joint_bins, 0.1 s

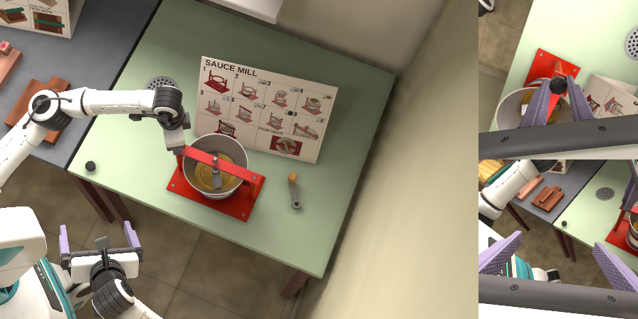R joints 88 22 -25 116 -72 101 41, 306 -5 395, 7 74 -67, 89 -35 -30, 128. L joints 104 19 -86 55 -84 105 -163, 583 163 203, 0 0 -100, 34 94 0, 30. Torso joints 304. Base. Camera 400 -413 1651, 20 29 -94, 86 -51 2

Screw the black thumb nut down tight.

128 128 128 128 128 128 128 255 128 128 128 128 128 128 126 43 128 128 128 128
